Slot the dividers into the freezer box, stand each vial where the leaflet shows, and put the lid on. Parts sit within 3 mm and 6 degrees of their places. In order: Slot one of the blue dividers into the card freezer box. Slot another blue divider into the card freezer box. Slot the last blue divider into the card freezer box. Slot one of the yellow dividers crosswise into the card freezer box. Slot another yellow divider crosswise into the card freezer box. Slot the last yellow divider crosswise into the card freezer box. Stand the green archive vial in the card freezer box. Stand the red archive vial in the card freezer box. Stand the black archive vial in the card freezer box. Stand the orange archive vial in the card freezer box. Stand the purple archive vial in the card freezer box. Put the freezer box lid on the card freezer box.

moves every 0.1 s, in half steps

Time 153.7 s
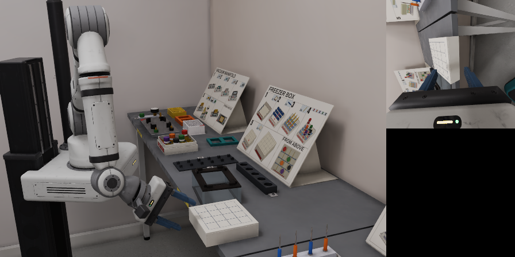C517 R491630476578556526447583481066e434510488

R500506500
hold
R500500500500500500500
R500500500
hold
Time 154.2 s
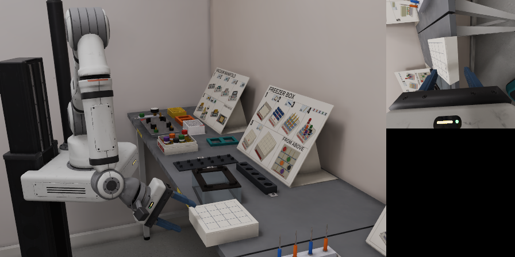C517 R491632476579556526447583483066e435510488

hold
R502502500501500496500
R504504501503500492500
R506510501506500483500
R510512501507500477500
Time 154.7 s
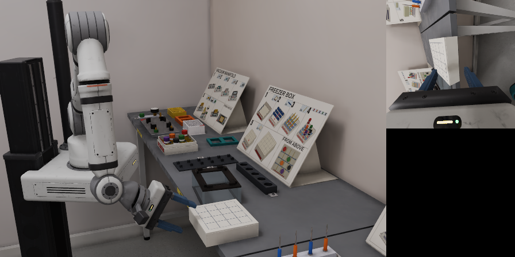C517 R491633476582550527452586485066e435514484

R510516501508500471500
R512516500510500468500
R512516502509500473500
R517514504507500477500
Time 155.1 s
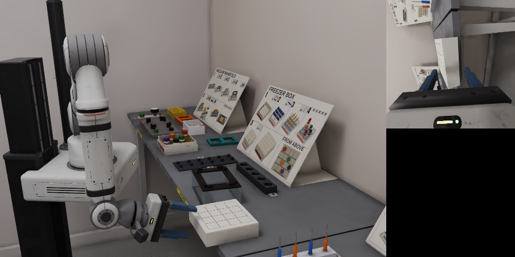C517 R494636476590531530471595490066e436527474

R521512507504500485500
R525510509
R523506507
R515502504
